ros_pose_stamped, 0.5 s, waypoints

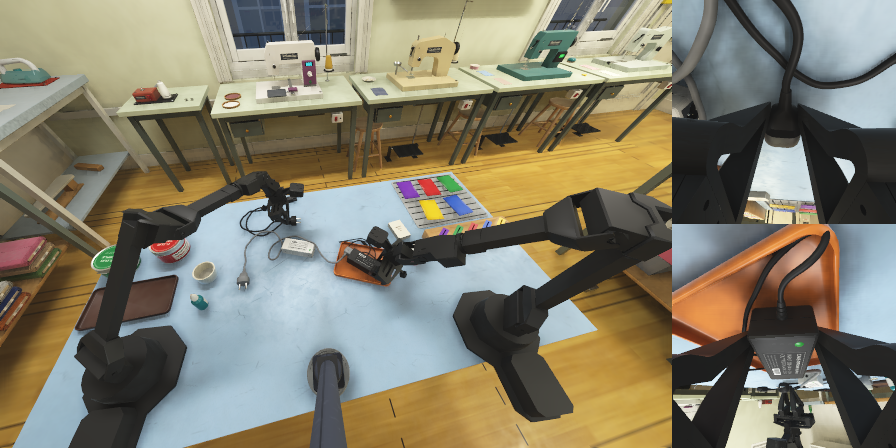R 269 -171 28, 32 41 -85, -77 63 2, 48. L 508 112 26, -6 -27 -96, 100 -3 -5, 24. Camera -83 -9 665, 65 -7 -76, -11 -99 0
right_pose: {position: {x: 0.2688, y: -0.1711, z: 0.0278}, orientation: {x: -0.410, y: 0.871, z: 0.124, w: 0.240}}
right_gripper: {position: 0.0475}
left_pose: {position: {x: 0.5079, y: 0.1120, z: 0.0262}, orientation: {x: 0.707, y: 0.694, z: -0.116, w: 0.075}}
left_gripper: {position: 0.0238}

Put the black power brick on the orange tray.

right_pose: {position: {x: 0.2681, y: -0.1715, z: 0.0279}, orientation: {x: -0.411, y: 0.871, z: 0.122, w: 0.239}}
right_gripper: {position: 0.0435}
left_pose: {position: {x: 0.5112, y: 0.1078, z: 0.0223}, orientation: {x: 0.696, y: 0.705, z: -0.114, w: 0.080}}
left_gripper: {position: 0.0194}
